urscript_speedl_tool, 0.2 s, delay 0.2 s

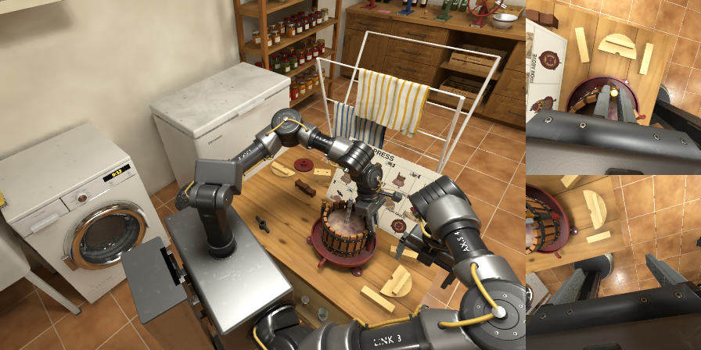R 365 724 401, 0 100 0, 70 0 -71, 110. L 323 834 623, 22 95 -23, -69 -1 -72, 14. Base. Camera 1825, -4 68 73, 100 6 0

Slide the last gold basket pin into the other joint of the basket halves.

speedl(in_tool([0.000, 0.000, 0.000, 0.00, 0.00, 0.00]), a=5) # right
rq_move(0) # right
speedl(in_tool([-0.010, -0.001, 0.030, 0.00, 0.00, 0.00]), a=5) # left
rq_move(232) # left
set_base([0.000, 0.000, 0.00])
